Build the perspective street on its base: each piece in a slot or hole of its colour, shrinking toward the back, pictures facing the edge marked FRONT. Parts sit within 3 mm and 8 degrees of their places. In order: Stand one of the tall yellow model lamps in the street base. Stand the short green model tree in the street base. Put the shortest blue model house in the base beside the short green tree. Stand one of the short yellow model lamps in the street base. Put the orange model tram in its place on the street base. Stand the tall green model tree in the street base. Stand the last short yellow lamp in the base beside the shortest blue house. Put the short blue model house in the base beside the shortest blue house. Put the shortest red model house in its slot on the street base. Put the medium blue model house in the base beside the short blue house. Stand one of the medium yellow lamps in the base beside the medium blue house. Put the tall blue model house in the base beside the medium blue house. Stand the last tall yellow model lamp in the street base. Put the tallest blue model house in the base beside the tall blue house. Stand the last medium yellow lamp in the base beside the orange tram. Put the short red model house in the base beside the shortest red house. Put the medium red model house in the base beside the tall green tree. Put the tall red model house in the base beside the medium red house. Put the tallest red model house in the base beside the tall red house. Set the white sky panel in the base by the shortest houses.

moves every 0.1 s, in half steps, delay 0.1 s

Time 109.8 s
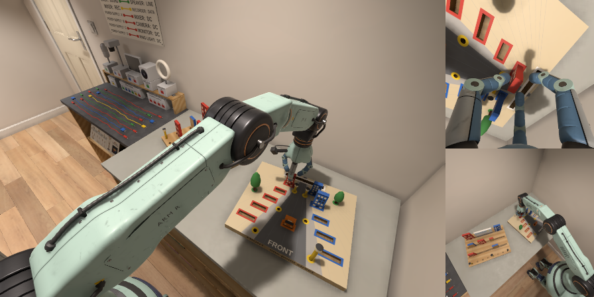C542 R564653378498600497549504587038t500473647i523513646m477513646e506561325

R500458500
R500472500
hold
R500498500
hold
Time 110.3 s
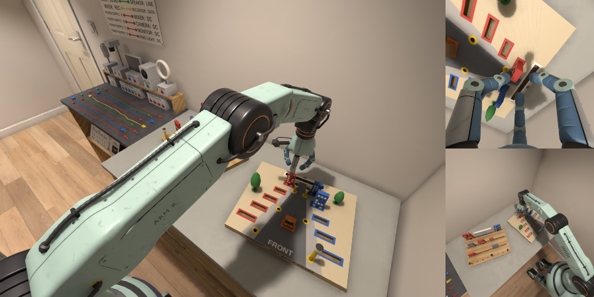C542 R565645378498600497549504587038t500473647i524513646m477513646e505556324

hold
B500501500
B500506500
B500512500
B500519500
B500524500
B500528500
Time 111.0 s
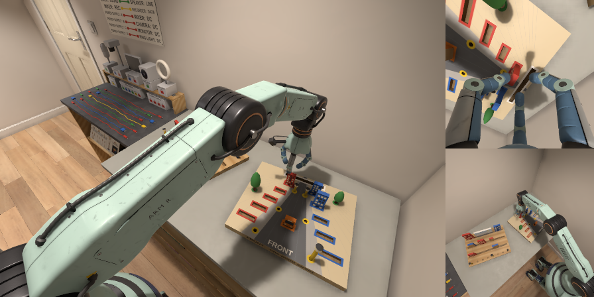C542 R561645381498600497549504587038t500473647i524513646m477513646e501556327

B500532500
B500534500
B500534500
B500534500
B500532500
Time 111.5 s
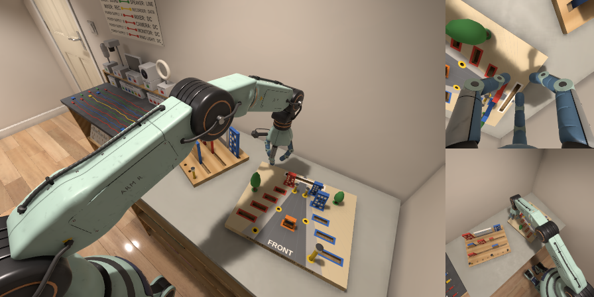C542 R548645391498600497549504587038t500473647i524513646m477513646e488556337

B501529500
B501525500
B500520500
B500514500
B500508500
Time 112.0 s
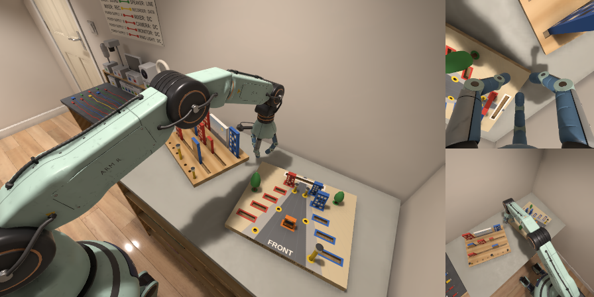C542 R535645402498600496549504587038t500473647i524513646m477513646e476556347

hold
hold
R500484500
R494466505
R478444518502504499500
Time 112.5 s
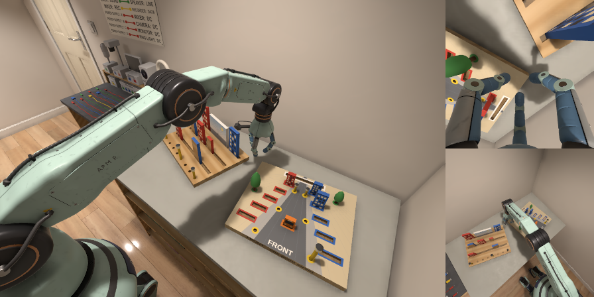C542 R534644403498600497549504587038t500473647i524513646m477513646e474556348

R461432532503508497500
R440438549505510496500
R422450566507514496500
R414468575509516495500
R411480578508516494500
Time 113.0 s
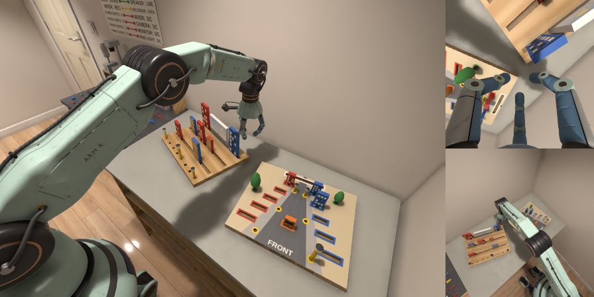C542 R521629414501600501556499583038t500473647i524513646m477513646e465543350

R408490577508516494500
R410498576508516494500
R408504577508516494500
R407508579508518494500
R408510580508518494500
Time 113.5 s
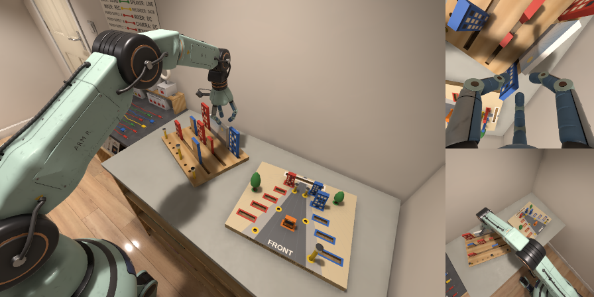C542 R496626435508599507568490572038t500473647i524513646m477513646e451539358

R408512577508516494500
R408516577508516494500
R410522576506516492500
R417530573506514492500
R428536564506512492500
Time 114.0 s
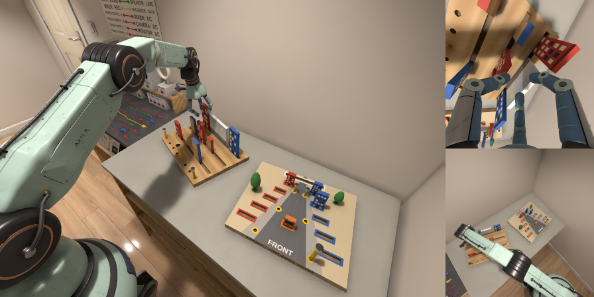C542 R471630457516598511578481559038t500473647i524513646m477513646e437549369

R453536541505508496500
R475530520503504497500
R492520506502502499500
R500510503
hold
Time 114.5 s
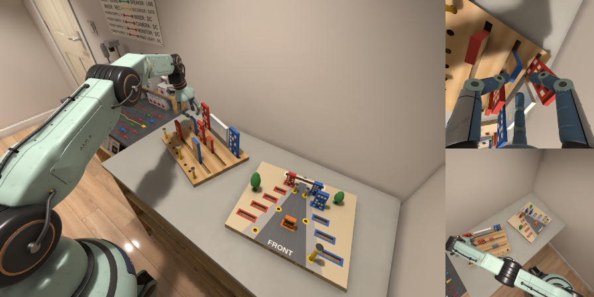C542 R459638467521597513581476553038t500473647i524513646m477513646e429561375

hold
hold
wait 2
R500518500
R500534500
R502540499
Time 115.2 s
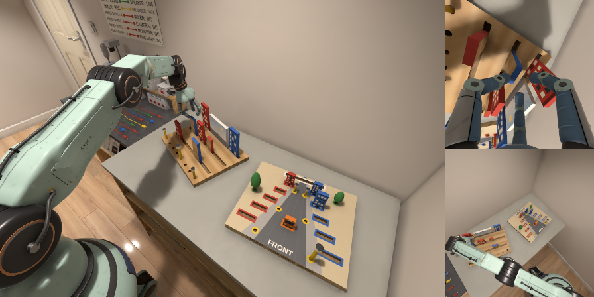C542 R460640467521597513581476553038t500473647i524513646m477513646e430562375

R500534500501500502500
R500526500
R500516500
hold
hold
